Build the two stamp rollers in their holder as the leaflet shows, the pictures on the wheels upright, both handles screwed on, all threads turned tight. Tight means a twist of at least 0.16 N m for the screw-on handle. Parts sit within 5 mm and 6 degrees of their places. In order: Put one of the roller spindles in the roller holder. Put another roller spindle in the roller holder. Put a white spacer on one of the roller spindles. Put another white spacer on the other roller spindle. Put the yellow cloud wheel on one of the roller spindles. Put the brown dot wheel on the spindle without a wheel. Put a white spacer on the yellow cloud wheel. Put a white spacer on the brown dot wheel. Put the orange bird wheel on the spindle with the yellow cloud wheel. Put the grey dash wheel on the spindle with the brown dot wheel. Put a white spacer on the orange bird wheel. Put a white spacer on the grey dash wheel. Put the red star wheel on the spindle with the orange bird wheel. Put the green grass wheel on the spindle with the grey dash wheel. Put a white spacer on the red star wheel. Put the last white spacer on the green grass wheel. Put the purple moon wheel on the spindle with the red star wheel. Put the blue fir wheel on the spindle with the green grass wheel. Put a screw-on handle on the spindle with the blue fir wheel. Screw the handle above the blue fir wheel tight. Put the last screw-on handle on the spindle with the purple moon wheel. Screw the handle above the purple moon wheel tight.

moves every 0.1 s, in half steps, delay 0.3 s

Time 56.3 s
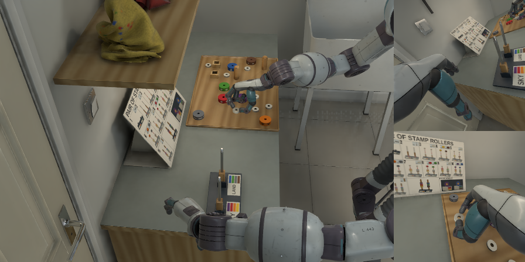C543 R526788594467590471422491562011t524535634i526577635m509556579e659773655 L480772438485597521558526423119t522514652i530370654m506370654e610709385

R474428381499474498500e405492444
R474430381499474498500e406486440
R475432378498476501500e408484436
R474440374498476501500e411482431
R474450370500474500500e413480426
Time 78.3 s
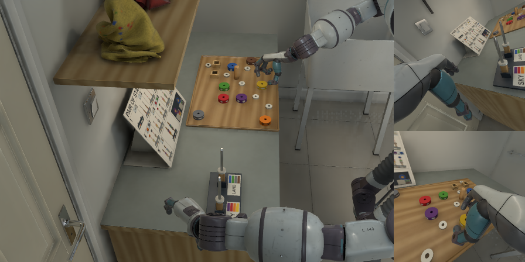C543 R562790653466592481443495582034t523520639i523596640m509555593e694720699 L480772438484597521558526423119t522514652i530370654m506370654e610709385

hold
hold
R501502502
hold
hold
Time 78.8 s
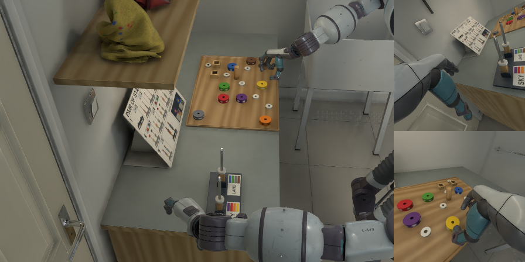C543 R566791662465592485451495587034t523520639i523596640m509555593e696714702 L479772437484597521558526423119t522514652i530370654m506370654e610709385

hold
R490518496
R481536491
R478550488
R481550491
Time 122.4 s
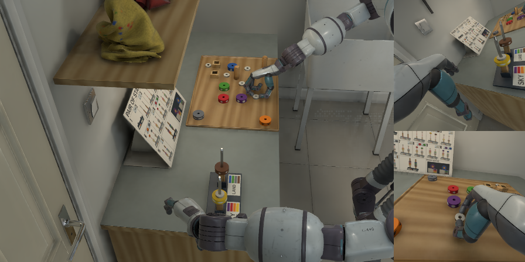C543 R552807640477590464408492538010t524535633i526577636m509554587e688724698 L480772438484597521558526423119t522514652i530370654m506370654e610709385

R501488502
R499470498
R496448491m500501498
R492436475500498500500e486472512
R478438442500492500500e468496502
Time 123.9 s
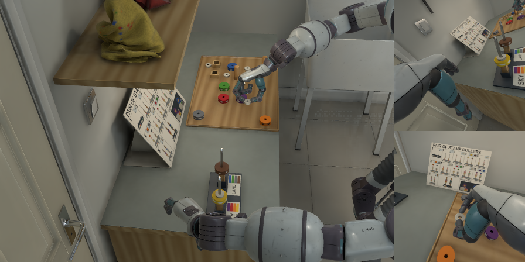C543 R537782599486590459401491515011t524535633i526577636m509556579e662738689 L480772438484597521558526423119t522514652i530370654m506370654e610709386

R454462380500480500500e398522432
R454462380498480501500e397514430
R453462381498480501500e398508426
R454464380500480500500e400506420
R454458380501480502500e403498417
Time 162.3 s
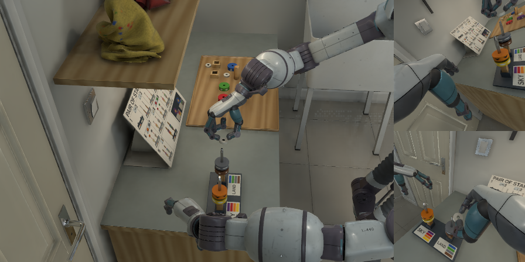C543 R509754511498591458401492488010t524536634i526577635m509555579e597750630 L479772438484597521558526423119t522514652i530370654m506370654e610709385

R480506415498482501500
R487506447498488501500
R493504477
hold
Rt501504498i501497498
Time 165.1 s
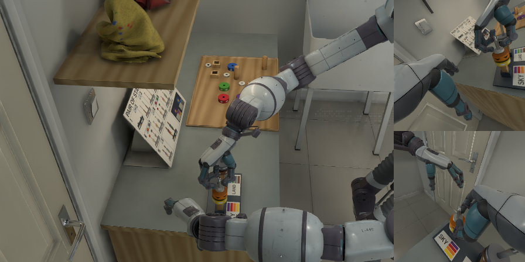C543 R504773476509591460407493465009t525536633i526577635m509554584e588749602 L479772437484597521558526423119t522514652i530370654m506370654e610709385

Rt500502499i500498499
Rt500501500i500499500
Rt500499500i500501500
hold
Rt500498500i500502500
Rt500497500i500505500m500500503
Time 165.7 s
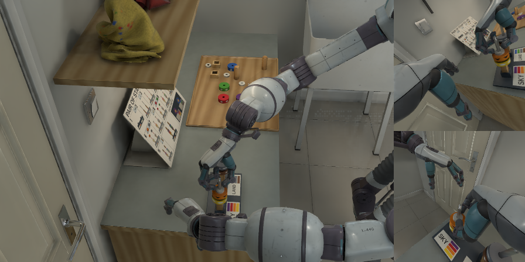C543 R504774476508591460407493465009t525536633i526577635m509554584e588749601 L479772438484597521558526423119t522514652i530370654m506370654e610709385

Rt500494501i499508500m500500506
Rt499496500m500500507
Rm500500506
hold
hold
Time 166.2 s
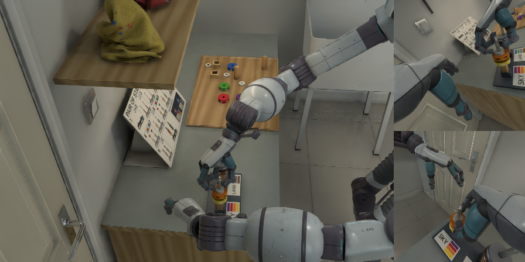C543 R504774476508591460407493465015t525532634i526582636m509554586e588749601 L480772438484597521558526423119t522514652i530370654m506370654e610709385

hold
R499496503
R499474509
R498450520m500500501
R500430552502500499500
R508430586e494474574
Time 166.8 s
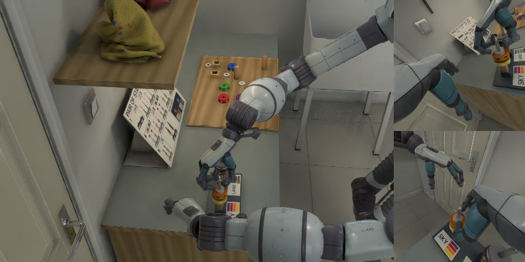C543 R504773477508591460407493465019t524530633i525586636m509554592e588749602 L480772438484597521558526423119t522514652i530370654m506370654e610709385

R516446617502502499500e509482600
R522466632504502500500
R525486639504502500500
R525496639504502500500
R525512639504502498500e556494613
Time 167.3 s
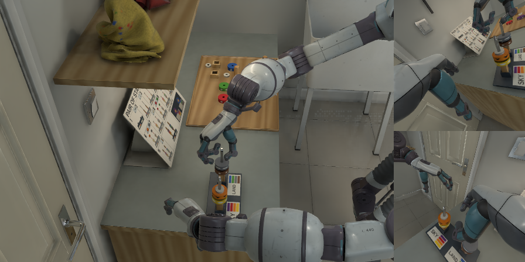C543 R506758496507592461406493466019t524530633i525586636m509554593e587745615 L479772437484597521558526423119t522514652i530370654m506370654e610709385

R525516639504502498500
R525524639506502498500
R526530636506502500500
R524532635
R524534635504500500500e579480595
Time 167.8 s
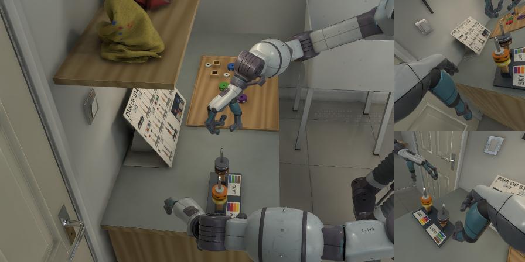C543 R512759531505593464405493469019t524530633i525586636m509554593e600744644 L479772437484597521558526423119t522514652i530370654m506370654e610709385

R524536635504502498500e580472592
R526534634504502498500
R526536634504502498500
R524534635504502500500
R523536633504502500500
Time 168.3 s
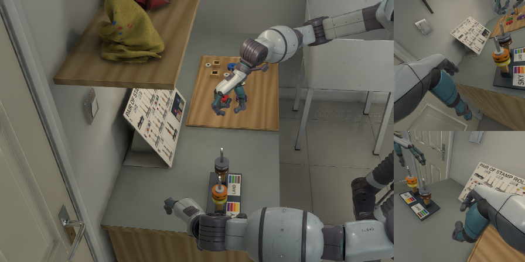C543 R518767565504595468405494470019t524530633i525586636m509554593e620740668 L480772438484597521558526423119t522514652i530370654m506370654e610709385

R524534635504504500500
R524534635504504500500
R523534633504502500500e570448553
R523534633504502500500
R523534633504502500500
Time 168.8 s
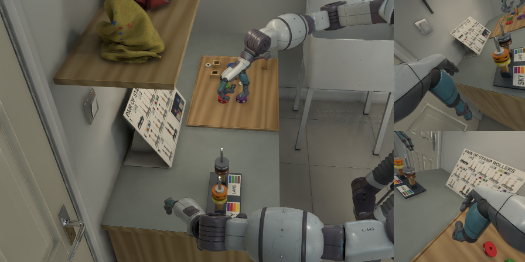C543 R524776600502596471404494472019t524530633i525586636m509554593e641732686 L480772438484597521558526423119t522514652i530370654m506370654e610709385

R526534634504502500500
R526534634504502500500
R524536635504504500500
R523534633
R523534627504502500500
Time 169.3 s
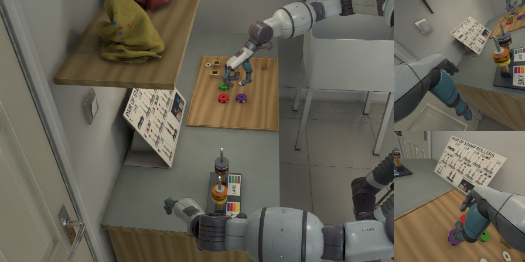C543 R531784634501597475404494473019t524530633i525586636m509554593e658720698 L479772438484597521558526423119t522514652i530370654m506370654e610709385

R521530617504502500500
R515522589
R511516558503502501500
R505508528e502490504
hold
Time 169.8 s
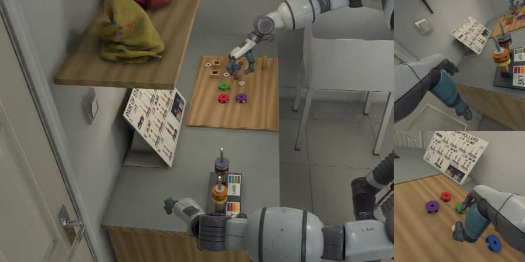C543 R536792666500597477403494475019t524530633i525586636m509554593e668712702 L480772438484597521558526423119t522514652i530370654m506370654e610709385

hold
hold
hold
hold
hold
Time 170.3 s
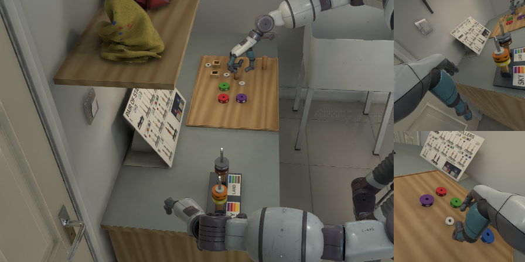C543 R537794672499598478403494476019t524530633i525586636m509554593e670711703 L479772437484597521558526423119t522514652i530370654m506370654e610709385

R502518488t500501500i500499500
R503538477
R506554472
R510572476
R511582489m500501504
R513588501m500501505
R514584512
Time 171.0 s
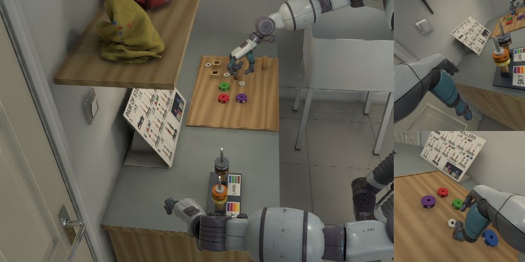C543 R536795668497598479403492476018t524531633i525585636m509554589e669712702 L480771437484597521558526423119t522514652i530370654m506370654e610709386

R516580517m500499509
R495510513497500499500m500497511 L493500514 B500500500
Rm500497512
Rm500498511
Rm499499510
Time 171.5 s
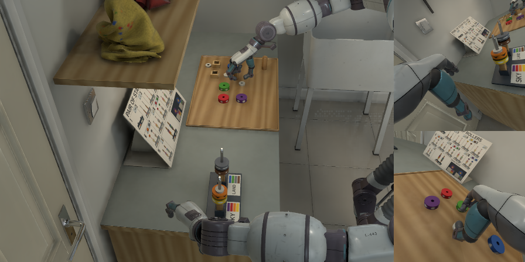C543 R535798663494599484404490473020t524531633i525585635m509558584e668715701 L481773435485596521558526423119t522514652i530370654m506370654e610709385

L499500498
R501520502m499500512
Rm499501511
R500520506
R502518506m500502509
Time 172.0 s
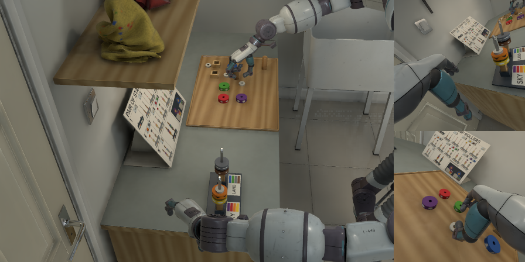C543 R535796665493599485404489473017t524531633i525585635m508553591e669713702 L480773437484597521558526423119t522514652i530370654m506370654e610710385

R503518503
Rm500502508
R502516504
R502514504m500502506
R503514503
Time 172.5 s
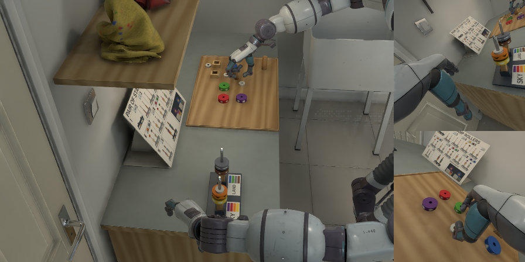C543 R534795664493598484404489474017t524531633i525585636m508552596e669713702 L480773437484597521558526423119t522514652i530370654m506370654e610709385

Rm500501504
R502514504m500501503
Rm499500502
R502514510m499500501
R504514516m499500500
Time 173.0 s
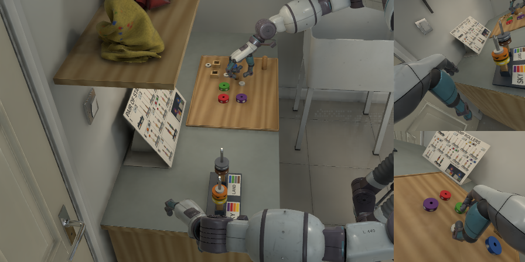C543 R535795664493598483404489474017t524531633i525585636m509553598e669713702 L480772437484597521558526423119t522514652i530370654m506370654e610709385

R507514521m500501500
R508514520m500502500
R508516518m500502500
R507516517m500502500
R507516517
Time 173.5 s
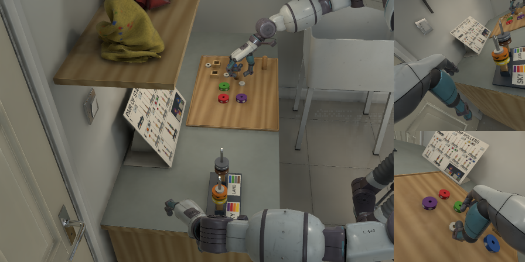C543 R535795666493598483404489474017t524531633i525585636m508553594e670712702 L480772437484597521558526423119t522514652i530370654m506370654e610709385

R507516517
R505514511
hold
hold
Rm500500504
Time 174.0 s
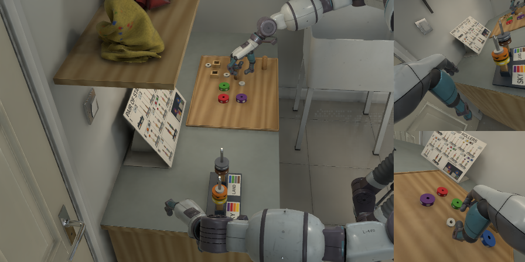C543 R536795670493598483404489474018t524531633i525585636m508555591e671711703 L480772437484597521558526423119t522514652i530370654m506370654e610709385

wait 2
R502506499m500500504
R502498499
R501490497501492497500m500500504
R502486495506482498500
R502492488513464499500m500500499
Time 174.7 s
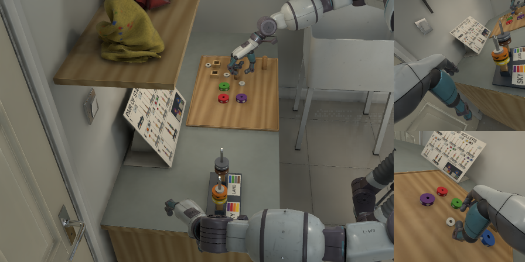C543 R537795670494598483404489474018t524531633i525585636m508554593e671711703 L480773437484597521558526423119t522514652i530370654m506370654e610709385

R505506485517452499500m500500498
R502514484517452499500m500500497
R504516488514460498500
R503512492508474499500m500500499
R502506495504486498500
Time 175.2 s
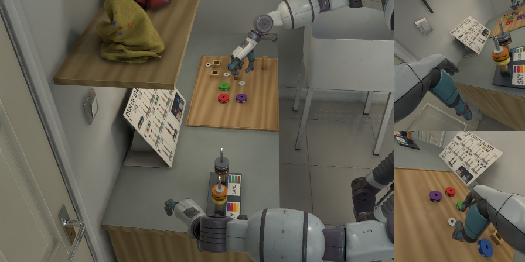C543 R538794668498600491414493449018t524531633i525585636m508554594e668713702 L480772437484597521558526423119t522514652i530370654m506370654e610709385

hold
hold
hold
hold
hold
